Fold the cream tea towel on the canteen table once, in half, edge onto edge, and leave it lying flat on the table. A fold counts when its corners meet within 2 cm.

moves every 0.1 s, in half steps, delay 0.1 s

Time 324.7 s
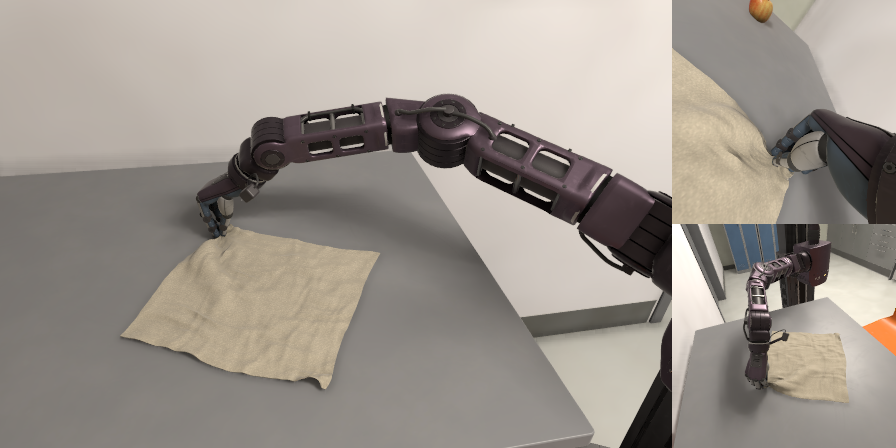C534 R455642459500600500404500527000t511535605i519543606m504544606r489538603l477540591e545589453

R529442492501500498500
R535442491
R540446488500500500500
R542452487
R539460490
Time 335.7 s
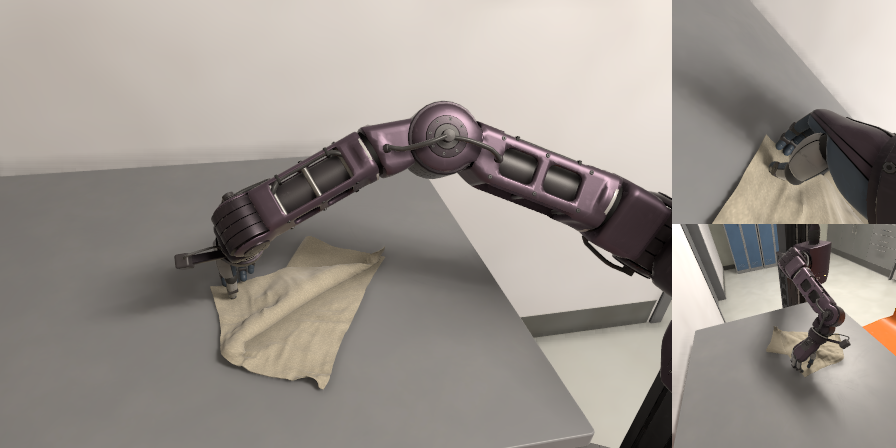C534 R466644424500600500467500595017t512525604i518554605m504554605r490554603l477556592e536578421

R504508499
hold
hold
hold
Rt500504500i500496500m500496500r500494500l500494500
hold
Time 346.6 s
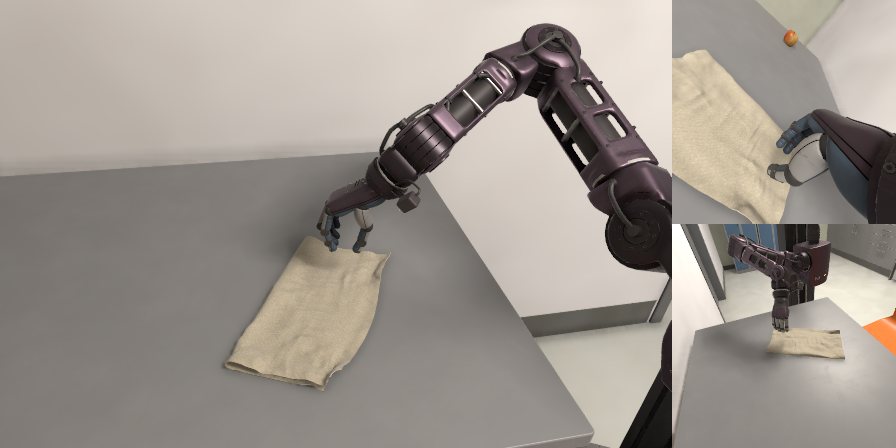C534 R509630435500600499402500518023t513521605i518557605m504557605r490557602l477559592e582569474

R510506611502492499500
R511506598500494500500
R509506582500494500500
R506506564
R504504548502496499500
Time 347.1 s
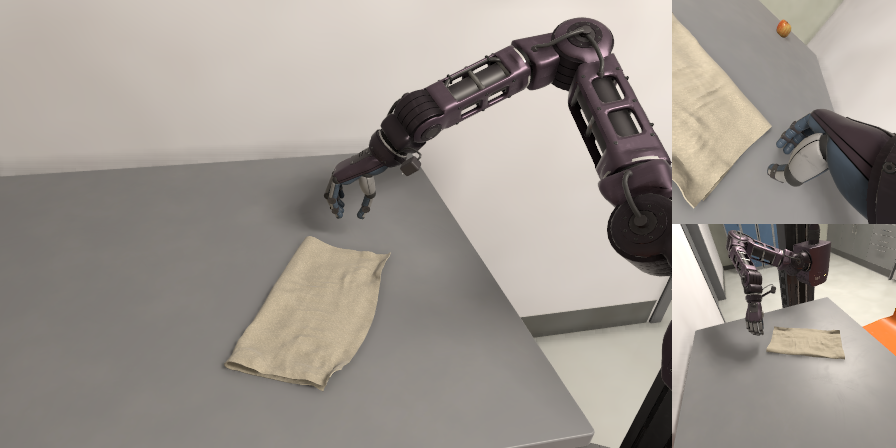C534 R511632462500600499401500511023t513521605i518557605m504557605r490557602l477559592e596567477

R503502526
hold
hold
hold
hold
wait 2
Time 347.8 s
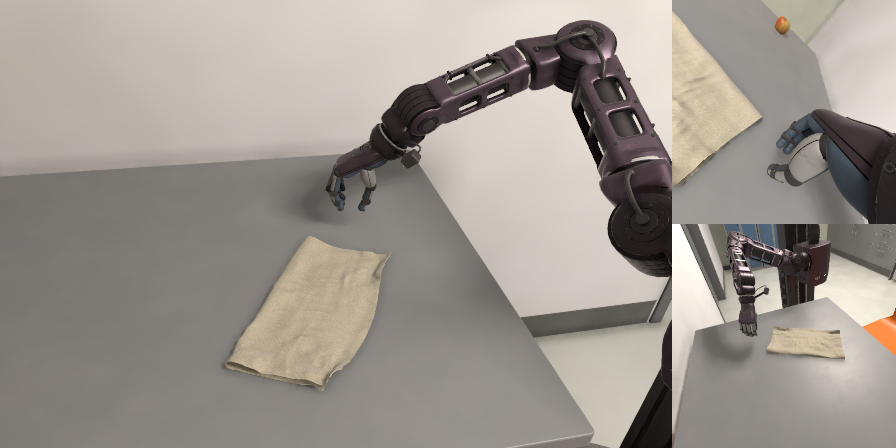C534 R512633468500600499401500510023t513521605i518557605m504557605r490557602l477559592e598568478

R499500496
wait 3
R501488498t500489500i500512500m500512500r500510500l500512500
R503476497t500487500i500514500m500514500r500511500l500514500
R506464498r500511500
R508456498r500507499
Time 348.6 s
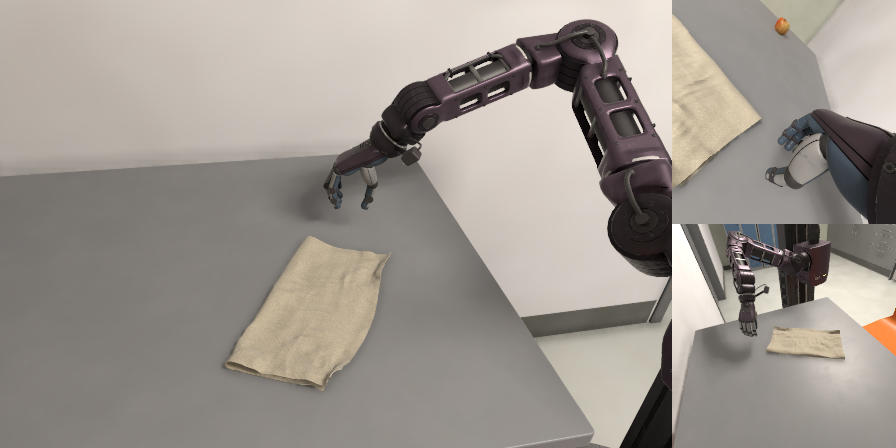C534 R512631467500600499400500510039t512514605i518566606m504566606r490564603l476568592e598568478

R508448498
R508446498t500499500
R508448498502500501500
R508454498
R505462497
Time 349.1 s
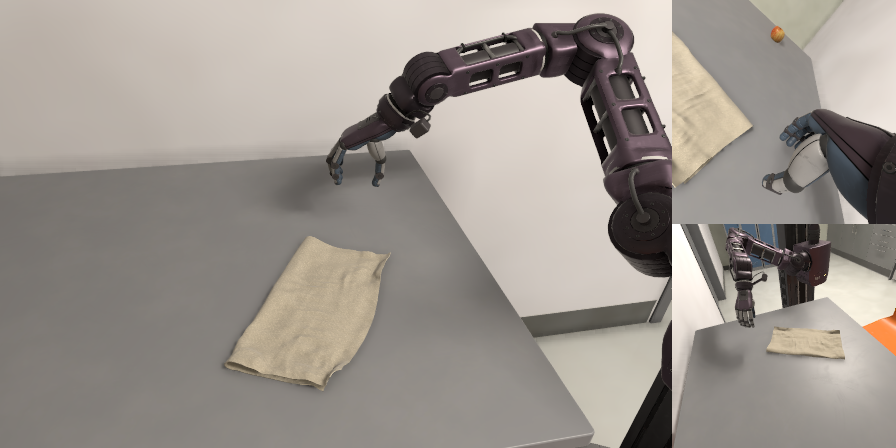C534 R514618467500600500401500510050t512508605i518571605m504571605r490571602l477573592e603565477

R503470497
R501484498
R501494498
hold
hold
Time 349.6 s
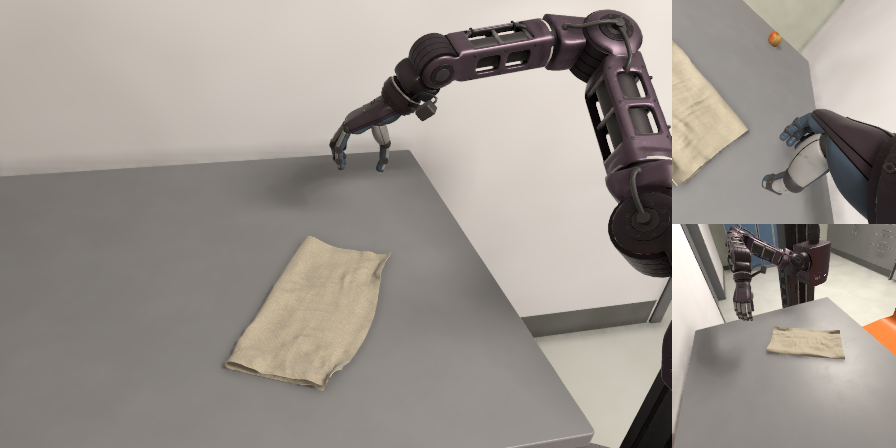C534 R515612467500600500401500510050t512508605i518571605m504571605r490571602l477573592e604564476

hold
hold
hold
hold
hold
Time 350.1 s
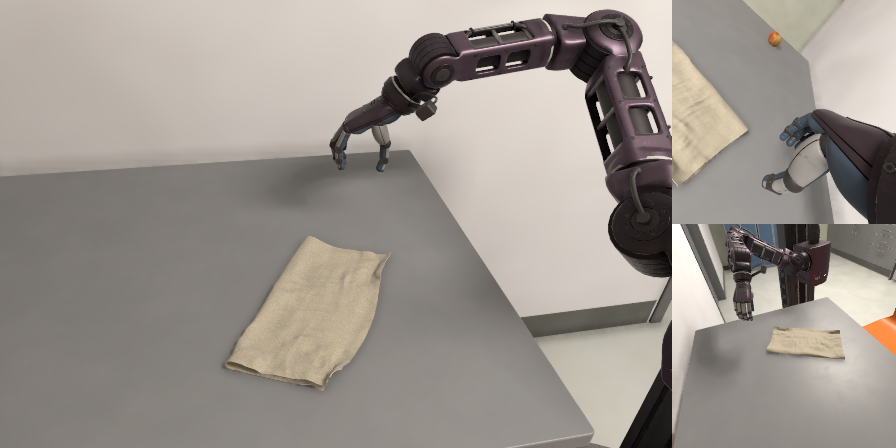C534 R515612467500600500401500510050t512508605i518571605m504571605r490571602l477573592e604564476

hold
hold
hold
hold
hold
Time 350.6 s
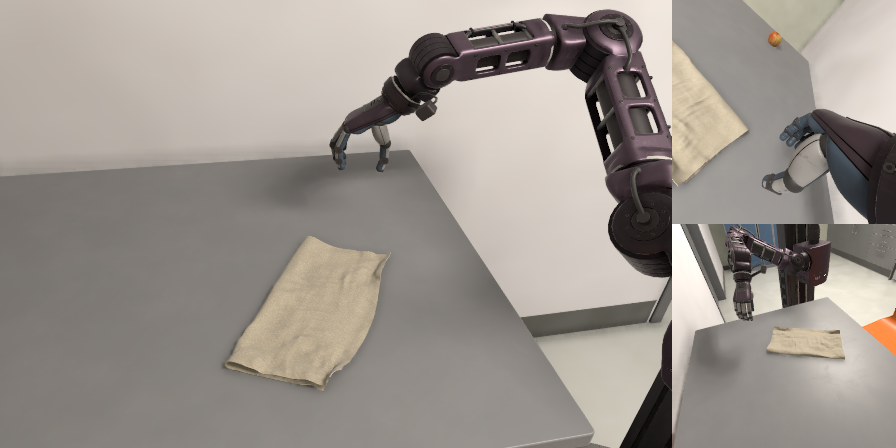C534 R515612467500600500401500510050t512508605i518571605m504571605r490571602l477573592e604564476

done
